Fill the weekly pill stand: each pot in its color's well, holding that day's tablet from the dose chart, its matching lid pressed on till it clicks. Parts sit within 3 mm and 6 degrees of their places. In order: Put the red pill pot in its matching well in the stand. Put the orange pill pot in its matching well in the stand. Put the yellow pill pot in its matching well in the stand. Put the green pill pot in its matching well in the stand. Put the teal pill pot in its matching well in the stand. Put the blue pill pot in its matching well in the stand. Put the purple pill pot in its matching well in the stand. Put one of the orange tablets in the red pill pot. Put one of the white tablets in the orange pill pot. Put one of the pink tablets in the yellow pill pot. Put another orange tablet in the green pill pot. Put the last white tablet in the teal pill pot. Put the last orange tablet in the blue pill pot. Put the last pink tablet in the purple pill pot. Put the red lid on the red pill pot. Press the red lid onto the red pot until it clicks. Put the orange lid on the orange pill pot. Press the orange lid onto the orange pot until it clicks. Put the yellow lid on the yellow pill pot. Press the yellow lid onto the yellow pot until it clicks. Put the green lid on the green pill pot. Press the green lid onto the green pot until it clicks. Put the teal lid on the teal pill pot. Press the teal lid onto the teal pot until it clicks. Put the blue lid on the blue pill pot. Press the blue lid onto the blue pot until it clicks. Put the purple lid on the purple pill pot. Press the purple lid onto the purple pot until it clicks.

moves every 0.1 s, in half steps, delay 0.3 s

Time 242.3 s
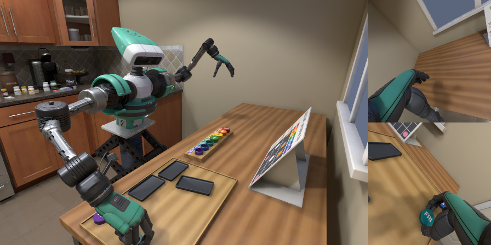C520 R469609343500600500597500477040t515519624i523574625m506574625r490540566l479539559e392551409 L565538584500600500400500501096t515512623i521394624m504394625r487393622l472396602e501541640

R504452507l501500498
R513432528r500500497l500500498
R524430553t500509499i500496500m500494499r500500497l500500498
R533452576t500510499l500500498
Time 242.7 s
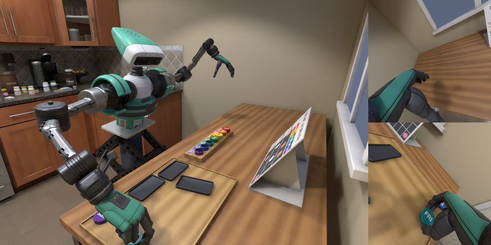C520 R470606343500600500597500477038t515521624i524574625m506574625r490540562l479540556e392551409 L565538584500600500400500501096t515512623i521394624m504394625r487393622l472396602e501541640

R542478589t501512498i499495499m500493498r500501497l500501498
R547494593501500502500t501514498i499494499l500501498
R546498596t501514497m499492498
R546500596500500500500r500501499l500501499
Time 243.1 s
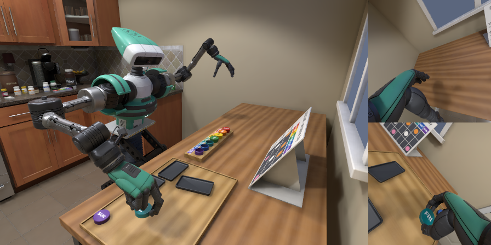C520 R476594356500600499597499477038t515521624i524574626m507574625r490540559l479540553e387548410 L565538584500600500400500501096t515512623i521394624m504394625r487393622l472396602e501541639

R545500594
R546500596r499502499
R546500596
R546502596
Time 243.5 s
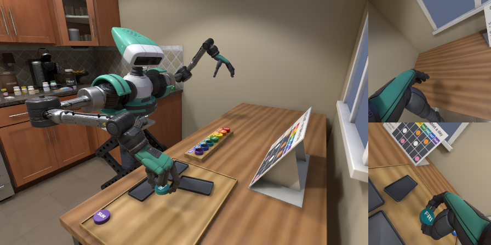C520 R486594376500600499597500477038t515521624i524574625m506574625r490541557l478541551e384547411 L565538584500600500400500501096t515512623i521394624m504394625r487393622l472396602e501541639

R546502596
R545502594
R545504594
R546504596e554514488
